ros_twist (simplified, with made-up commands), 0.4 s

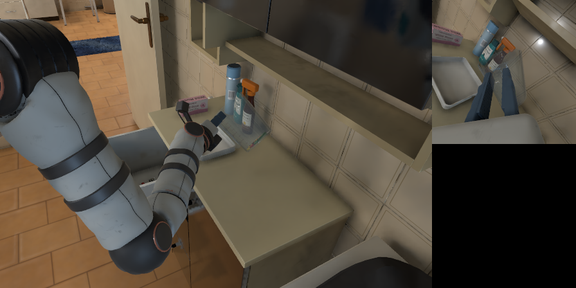R 512 -281 419, 99 -13 -6, -3 -56 83, 22. Camera -168 -470 862, 77 22 -60, 30 -95 3

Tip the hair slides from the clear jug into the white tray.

twist: {linear: {x: 0.005, y: 0.027, z: -0.030}, angular: {x: -0.39, y: 0.13, z: 0.00}}
gripper: {position: 0.016}
